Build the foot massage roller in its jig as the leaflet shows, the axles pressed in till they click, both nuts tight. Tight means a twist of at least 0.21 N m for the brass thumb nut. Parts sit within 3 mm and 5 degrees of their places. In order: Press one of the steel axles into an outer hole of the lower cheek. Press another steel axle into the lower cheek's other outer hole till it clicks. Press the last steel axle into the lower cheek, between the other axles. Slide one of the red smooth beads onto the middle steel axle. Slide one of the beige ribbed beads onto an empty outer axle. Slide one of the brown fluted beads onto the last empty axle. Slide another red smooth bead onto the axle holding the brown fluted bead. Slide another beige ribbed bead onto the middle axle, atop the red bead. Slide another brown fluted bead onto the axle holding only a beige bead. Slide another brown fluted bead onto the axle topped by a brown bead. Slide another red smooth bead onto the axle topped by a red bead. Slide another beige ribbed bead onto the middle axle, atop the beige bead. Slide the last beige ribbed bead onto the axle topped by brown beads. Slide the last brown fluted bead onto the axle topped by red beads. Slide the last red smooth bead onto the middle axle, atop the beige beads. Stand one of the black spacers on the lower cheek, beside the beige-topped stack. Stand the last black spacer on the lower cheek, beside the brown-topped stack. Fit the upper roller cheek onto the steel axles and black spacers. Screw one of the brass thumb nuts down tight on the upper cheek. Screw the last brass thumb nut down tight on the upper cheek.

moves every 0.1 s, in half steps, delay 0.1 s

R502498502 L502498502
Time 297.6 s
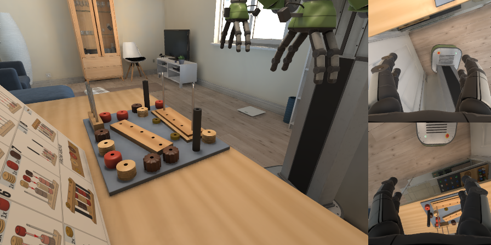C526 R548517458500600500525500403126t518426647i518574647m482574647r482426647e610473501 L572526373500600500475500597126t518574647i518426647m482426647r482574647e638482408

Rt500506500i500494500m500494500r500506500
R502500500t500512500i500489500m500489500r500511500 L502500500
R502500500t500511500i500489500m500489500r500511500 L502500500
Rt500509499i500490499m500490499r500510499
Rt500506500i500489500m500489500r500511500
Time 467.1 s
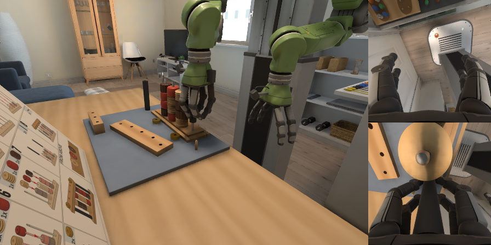C526 R510559382500600500571500571016t519484647i518516647m482506643r482493643e524501458 L568574389500600500470500595126t518574647i518426647m482426647r482574647e632493426

R498492500t500499500i500501500m500501500r500499500
R500466502t500498500i500501500m500502500r500498500
R500438504t500498500i500502500m500503500r500497500
R496418506500504500500t500495500i500505500m500508501r500492501
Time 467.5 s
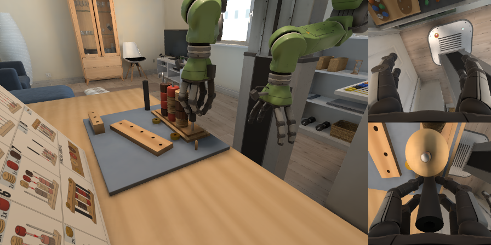C526 R509554382500600500571500570020t519482647i518518647m482508644r482491644e524500458 L568574389500600500470500595126t518574647i518426647m482426647r482574647e632493426

R488410514500510500500t500494500i500506500m500513502r500488502
R470422532502524500500m500512502r500488502
R451444549502538500500m500509502
R439466563502548500500r500495501
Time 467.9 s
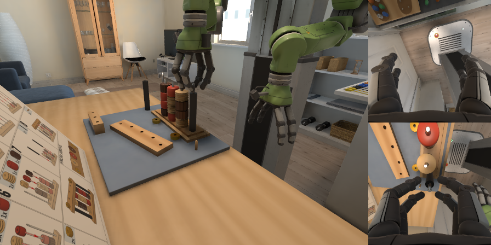C526 R505536387500600499580501560032t519476647i518524647m482520646r482479645e523494459 L568574389500600500470500595126t518574647i518426647m482426647r482574647e632493426

R433484571502554500500
R429492573502556500500e497494540
R429494573502556500500m500501500e500486536 Le500496498
R431494573502556500500e502488530
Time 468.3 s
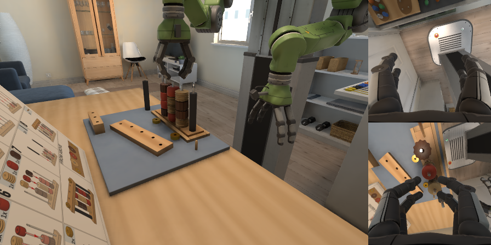C526 R490532402500600499597500524033t519476647i518524647m482524646r482476646e523493468 L568574389500600500470500595126t518574647i518426647m482426647r482574647e632492427

R431494571502556500500e502494524 Le500502500
R429494571502556500500e500488520 Le500504500
R429498573502558500500e500492516
R431506571502556502500
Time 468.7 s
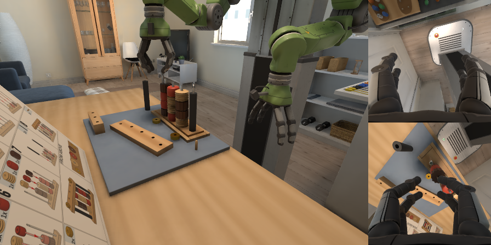C526 R475531418501600499598499482033t519476647i518524647m482524646r482476646e523491474 L568574389500600500470500595126t518574647i518426647m482426647r482574647e632492427

R435516569502554502500
R443524559502546500500
R453526547502538500500
R468526534502526502500
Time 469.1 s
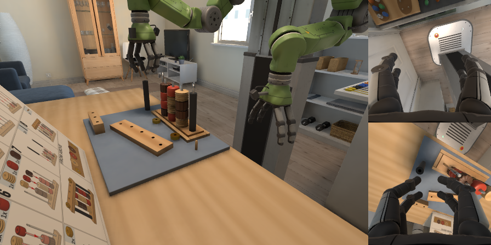C526 R462535432501600499585499447033t519476647i518524647m482524646r482476646e521493475 L568574389500600500470500595126t518574647i518426647m482426647r482574647e632492427

R480524522502516502500
R492514510
hold
hold
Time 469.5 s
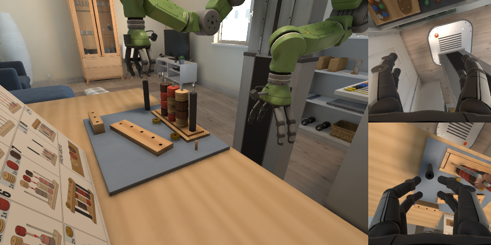C526 R458539436500600500579500439033t519476647i518524647m482524646r482476646e520496475 L568574389500600500470500595126t518574647i518426647m482426647r482574647e632492426

hold
hold
hold
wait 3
R500520498t500501499i500498499m500499500
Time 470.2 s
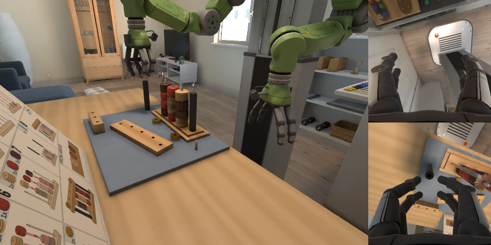C526 R458539436500600500579500439033t519476647i518524647m482524646r482476646e521496475 L568574389500600500470500595126t518574647i518426647m482426647r482574647e632493426

R500542498t500505499i500493498m500494499r500505499
R500570500t500503500i500497500m500498500r500501500
R500590500t500501500i500498500m500498500r500501500
R500596500t500504499i500493499m500493499r500507499
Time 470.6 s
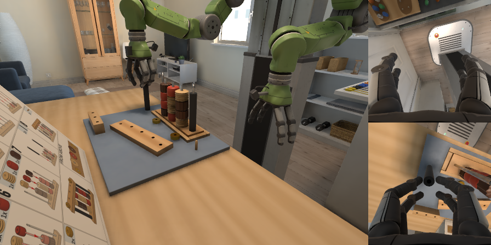C526 R458551435500600501579500439025t519479646i518520646m482521646r482478646e521500476 L568574389500600500470500595126t518574647i518426647m482426647r482574647e632492426

R500588500t500501500i500499500m500499500r500500501
R500564500t500504499i500495499m500495499r500504499
R500540502t500498501i500504501m500503501r500498501
R500526502
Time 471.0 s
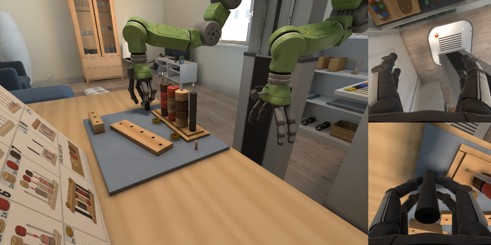C526 R458568435500600501579500439019t519482646i518517646m482517646r482481646e522506476 L568574389500600500470500595126t518574647i518426647m482426647r482574647e632492426

R502518500
R500510500
hold
hold
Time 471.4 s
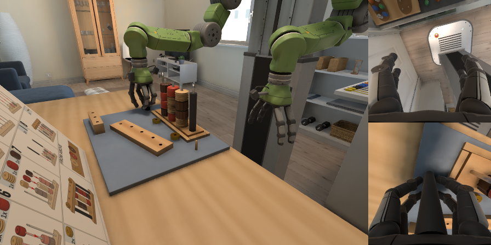C526 R457571435500600500579500439025t519479647i518521647m482520647r482480647e522507476 L568574389500600500470500595126t518574647i518426647m482426647r482574647e632492426

hold
R502504502t500505500i500495500m500495500r500505500
R504504504
Rt500506500i500494500m500495500r500505500
Rt500502499i500497499m500498499r500502499
Rt500505498i500492497m500494498r500506498
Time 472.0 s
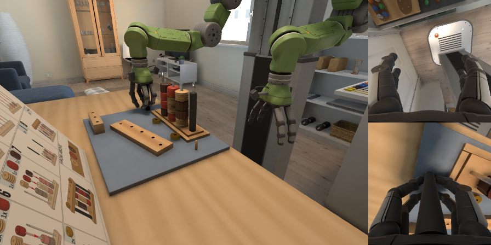C526 R458570435500600500579500439018t519484647i518518647m482516647r482484647e522507477 L568574389500600500470500595126t518574647i518426647m482426647r482574647e632493426

Rt500508496i500487494m500490495r500510495
Rt500509496i500486494m500489495r500510495
Rt500510497i500486495m500492497r500508497
R502498502
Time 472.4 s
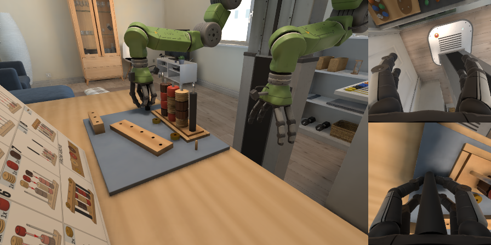C526 R458571435500600500579500439016t519485646i518516646m482507642r482493642e522507477 L568574389500600500470500595126t518574647i518426647m482426647r482574647e632493426

R502474502
R500444500
R502420500500504500500
R504408500500510500500
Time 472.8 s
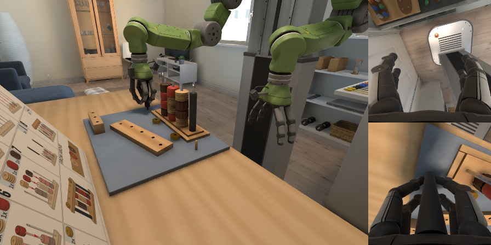C526 R458565435500600500579500439016t519485647i518516647m482506643r482494643e523506477 L568574389500600500470500595126t518574647i518426647m482426647r482574647e632493426

R512414496500526500500
R518426494500544498500e500472500 Le500502500
R522442492500554498500
R524450492500558498500
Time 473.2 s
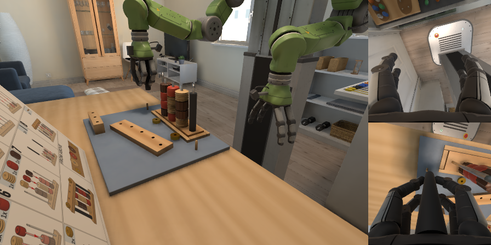C526 R461545435499600499561500421015t519485647i518516647m482506643r482494643e523500477 L568574389500600500470500595126t518574647i518426647m482426647r482574647e633493426

R524452492500560498500
R524454492500560498500e504474502 Le500500498
R524454492500560498500e508462504 Le500500496
R524456492500560498500e508458504 Le500500496
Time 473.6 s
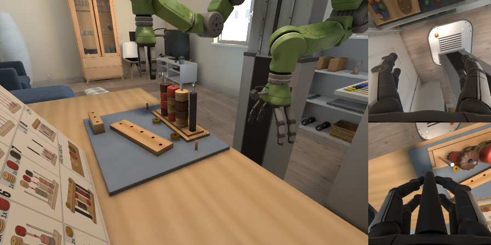C526 R465536433499600499526499403015t519485647i518516647m482506643r482494643e524497478 L568574389500600500470500595126t518574647i518426647m482426647r482574647e633493426

R524460492500560498500e508462506 Le500500498
R524466494500560500500e508476504
R524478494500558500500e508490506
R522490492500558498500e506496506
